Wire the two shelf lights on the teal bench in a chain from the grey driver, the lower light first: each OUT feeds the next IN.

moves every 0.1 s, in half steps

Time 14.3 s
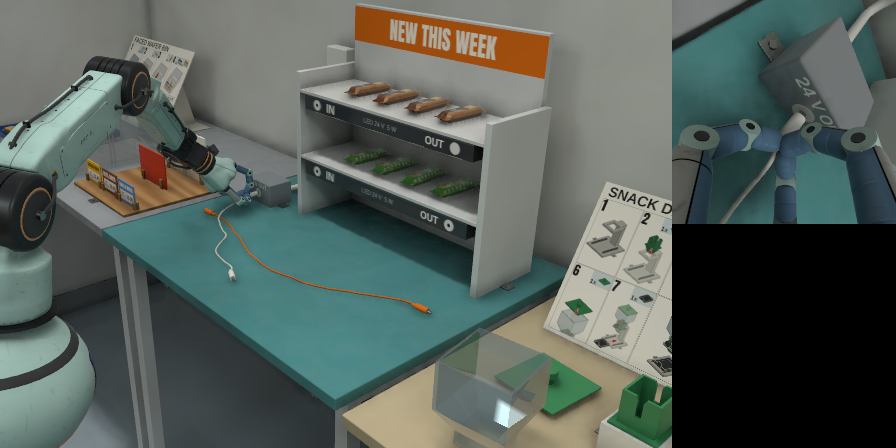C524 R444672686559569543579464450001t500490633i504502630m492506634e397579589

R518498511i491495493
R519500512
R516500509
R511502506
R507502502
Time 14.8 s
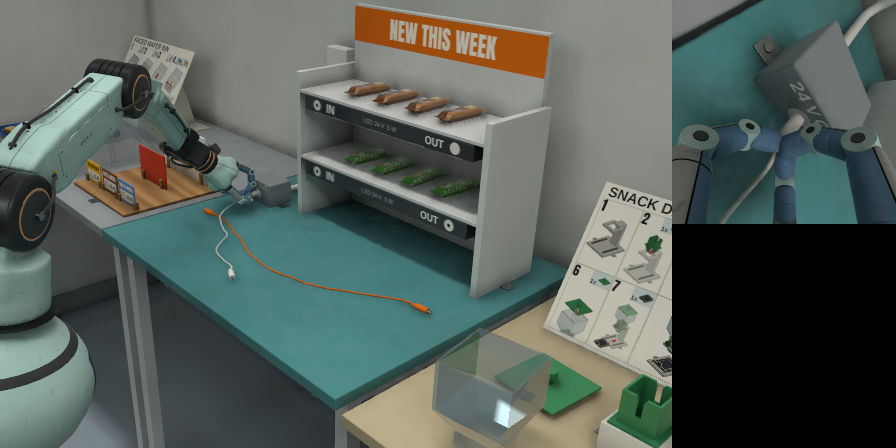C524 R445672686559569543579464450001t500489633i504502630m491506634e398580589

R501502499
R499502496
R499502496
hold
hold
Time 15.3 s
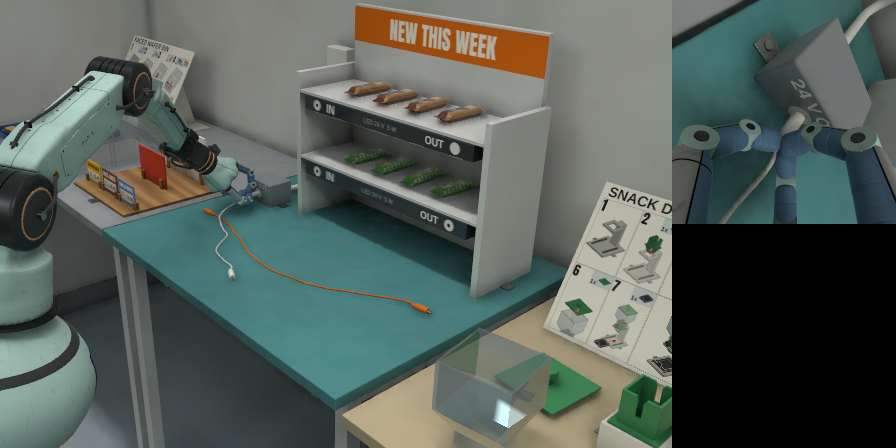C524 R445672686559569543579464450001t500490633i504502630m492506634e398580589

Rt500510494i492496494m512491489
Rt500504496i499500498m505495493
Rt500497498i507504501m497500497
Rt500494499i510506502m494501498
Rt500494501m493501500
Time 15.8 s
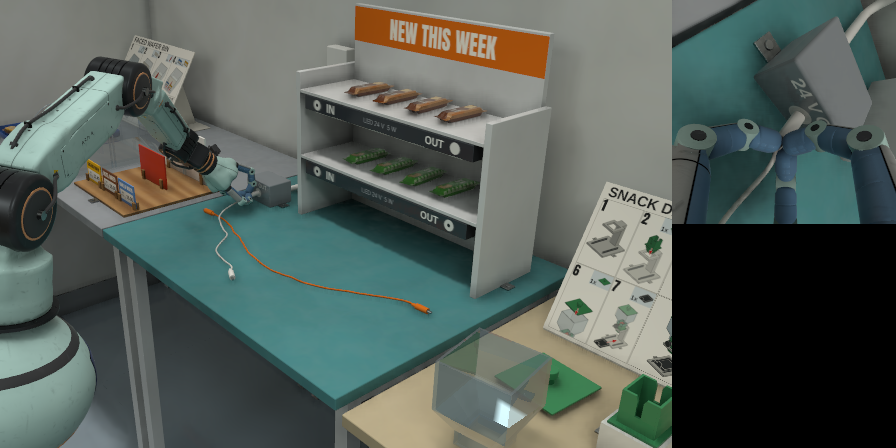C524 R445672686559569543579464450007t500487632i509505631m491507632e398580589

R499498499t500496501i505503502m493502501
hold
R500500500
R496494496m501500500
R489484491502502496500
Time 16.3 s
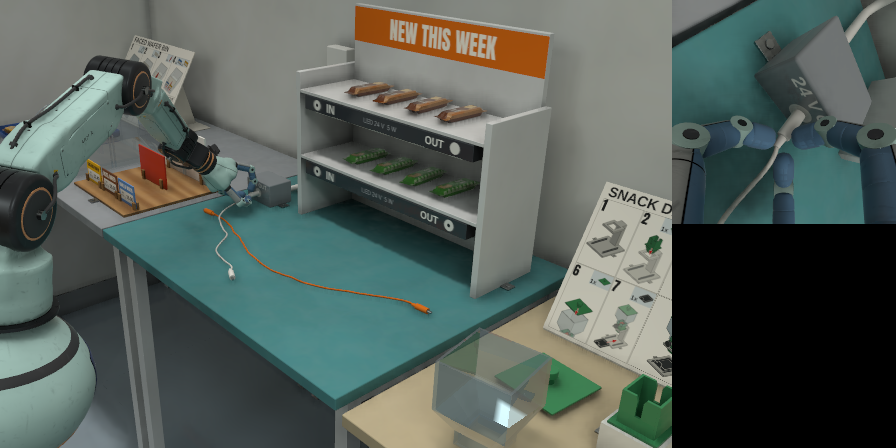C524 R444672685559569543579464450017t500484632i514508633m484509633e398578588

R480472483503506492500t500494500i505503500m497502500
R470464476505510490500
R468458467505516490500
R470454457503522489500
R474452450505528488500
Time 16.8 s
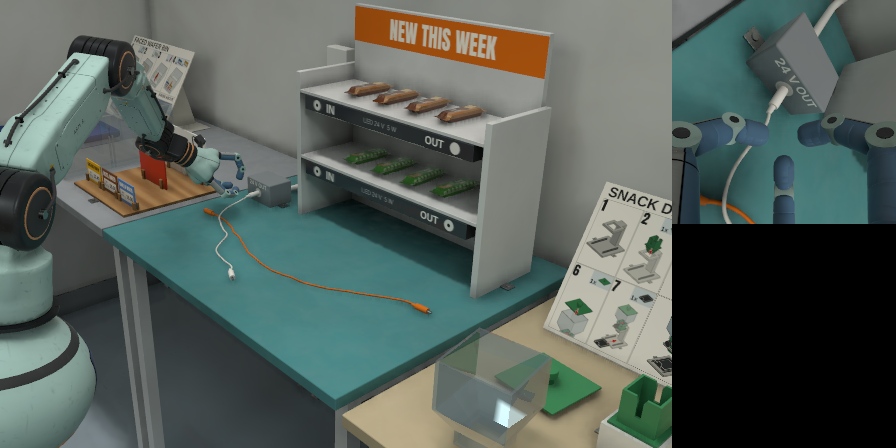C524 R437661677569561538569459440027t500478632i518511633m482511633e391568586

R481454449505534490500
R489458448503538492500
R494462449503538492500
R498466450505538493500
R501470450503540495500
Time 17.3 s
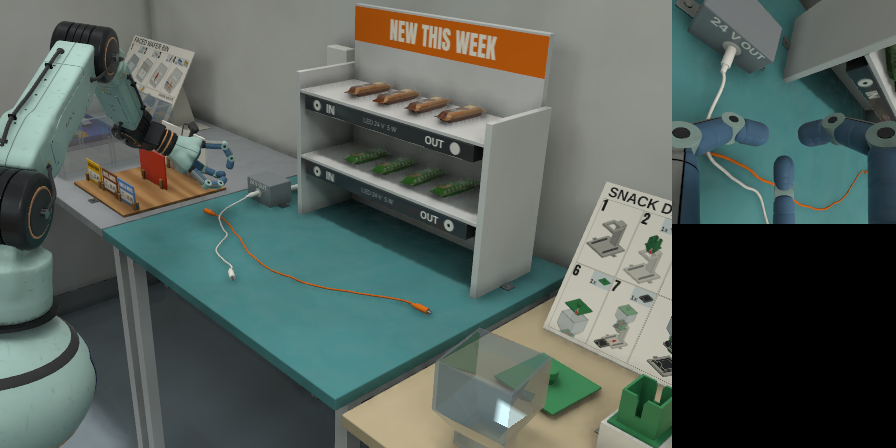C524 R435650663583554516542458419028t500478632i519511633m481511633e386563584

R503476452503540497500
R503482452503540500500
R505484452503540500500
R505488452501538501500
R505490452501538501500
